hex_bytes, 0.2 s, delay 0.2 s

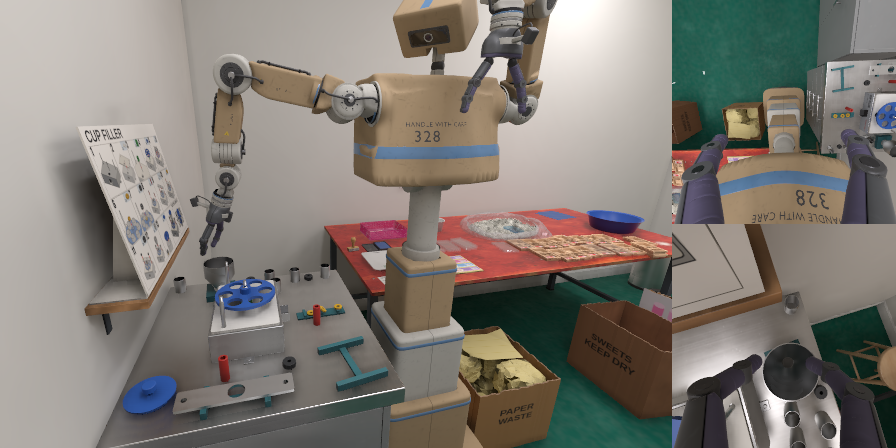R -390 372 946, -36 93 4, 9 0 100, 50, tips 0 -33 146, 0 33 147. L 350 -30 771, 0 100 0, -97 0 -25, 126, tips 0 75 146, 0 -74 147. Base. Camera 1409, 0 30 95, 100 0 0

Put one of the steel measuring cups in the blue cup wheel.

8AC8A39E68A88B56C49B0800800800800800800800800800800800800000800800800800800800800800800
